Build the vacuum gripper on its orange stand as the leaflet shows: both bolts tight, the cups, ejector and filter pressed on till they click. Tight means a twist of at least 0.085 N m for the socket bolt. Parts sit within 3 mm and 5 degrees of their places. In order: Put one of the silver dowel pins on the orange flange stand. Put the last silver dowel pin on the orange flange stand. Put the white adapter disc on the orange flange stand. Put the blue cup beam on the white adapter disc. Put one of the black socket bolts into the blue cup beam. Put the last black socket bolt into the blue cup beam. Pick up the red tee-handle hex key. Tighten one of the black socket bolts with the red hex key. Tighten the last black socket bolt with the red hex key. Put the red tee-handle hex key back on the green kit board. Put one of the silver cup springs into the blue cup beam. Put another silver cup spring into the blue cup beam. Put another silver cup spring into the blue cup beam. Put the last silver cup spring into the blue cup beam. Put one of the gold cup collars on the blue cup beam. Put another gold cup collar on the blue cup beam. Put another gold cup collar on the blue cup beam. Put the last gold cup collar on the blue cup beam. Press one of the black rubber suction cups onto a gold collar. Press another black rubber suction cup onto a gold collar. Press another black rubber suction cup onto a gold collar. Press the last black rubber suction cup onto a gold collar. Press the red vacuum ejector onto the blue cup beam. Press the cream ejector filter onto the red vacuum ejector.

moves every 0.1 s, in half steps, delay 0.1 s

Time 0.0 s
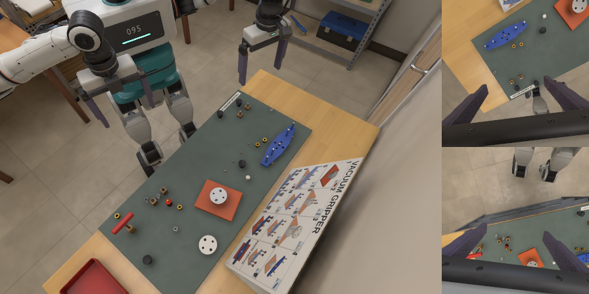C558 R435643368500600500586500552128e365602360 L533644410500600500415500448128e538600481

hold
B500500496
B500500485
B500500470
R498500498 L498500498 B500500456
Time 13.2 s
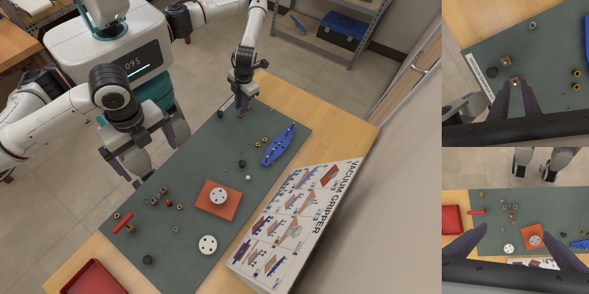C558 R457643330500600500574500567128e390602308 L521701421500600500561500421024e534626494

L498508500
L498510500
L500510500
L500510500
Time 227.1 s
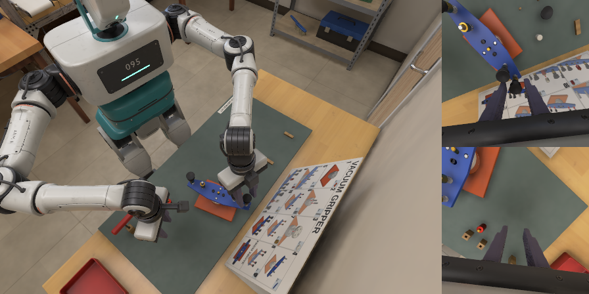C558 R460692299500600500487500401036e385626303 L522683318513598484579500561040e515618404

L500454516500500502500
L500442539503500503500
L501470567508500507500
L498514593512500508504
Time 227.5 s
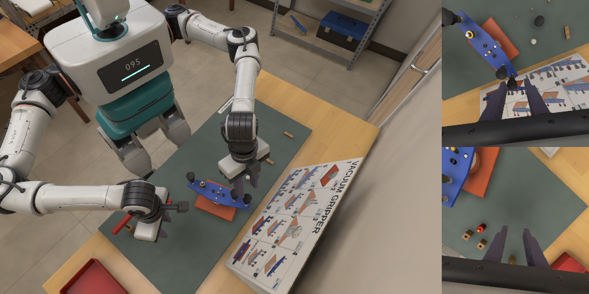C558 R460692299500600500487500401036e385626303 L522673324511598485579500561040e518614407

L501542604514500509500
L499548609515500511500
L497550607513500512500
L498554603512500510500
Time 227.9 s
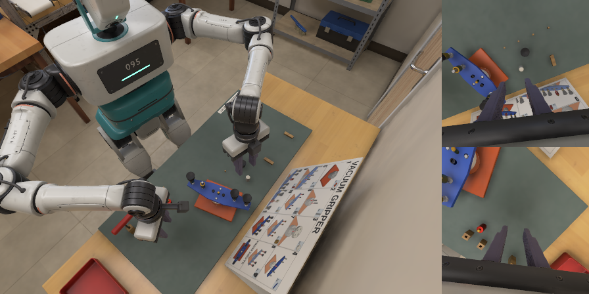C558 R460692299500600500487500401036e385626303 L521681346505600494579500561044e530616422

L500572576510500508500
L500592545507500505500
L498582519505500503500
L499556506
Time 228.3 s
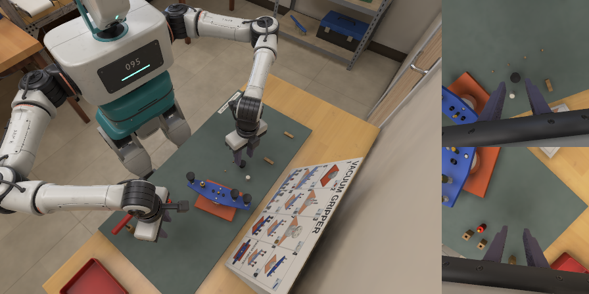C558 R460692299500600500487500401036e385626303 L521697360500600500579500561044e536623434

L498530502
hold
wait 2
L500500500
L500504500
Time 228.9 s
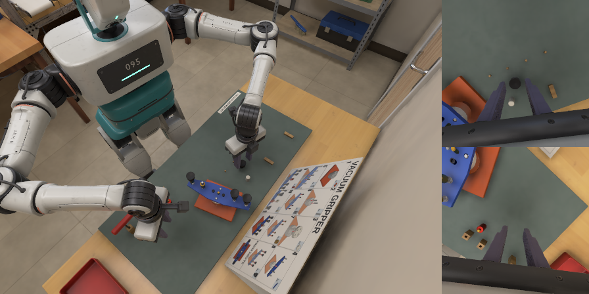C558 R460692299500600500487500401036e385626303 L521703361500600500579500561044e536627434

L498508500
L498510500
L498510500
L500510500
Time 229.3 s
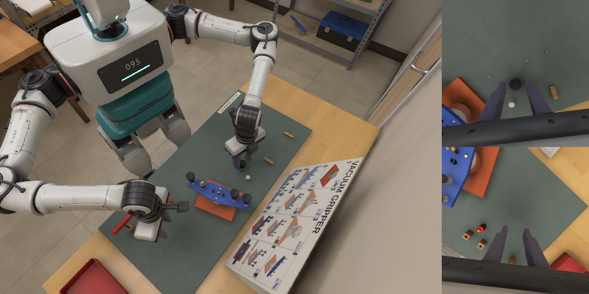C558 R460692299500600500487500401036e385626303 L521704361500600500579500561044e536627434

L500510500
L500510500
L500510500
L500510500
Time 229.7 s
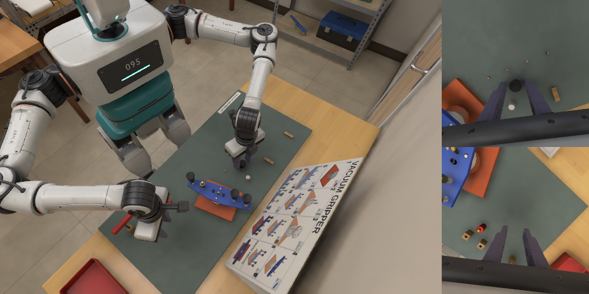C558 R460692299500600500487500401036e385626303 L521707361500600500579500561044e536628434

L500510500
L500510500
L500508500
hold
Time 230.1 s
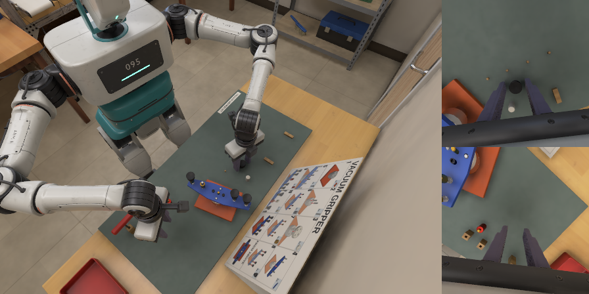C558 R460692299500600500487500401036e385626303 L521709361500600500579500561044e536629433

hold
hold
L500500500500500500460
L500500500500500500460
L500500500500500500460
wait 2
L500500502500500500471
